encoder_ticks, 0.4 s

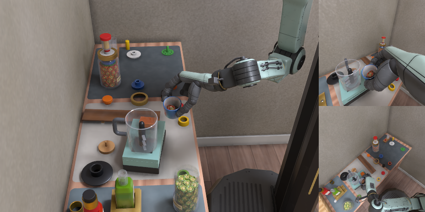R joints -58 -17 132 -54 -93 104, 419 183 211, 52 26 -81, 62 -77 16, 51, tips 19 20 149, 30 90 150, 8 90 150, -13 50 69. Torso joints 743. Base. Camera 337 1094 967, 11 -76 -64, -99 -13 -1
1391,1858,3548,1433,993,3227,51,19,20,149,30,90,150,8,90,150,-13,50,69,743,0,0,2048

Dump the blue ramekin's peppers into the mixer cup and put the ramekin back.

1544,1915,3632,1584,1060,2865,36,20,40,145,29,80,149,7,80,148,-13,52,67,743,0,0,2048
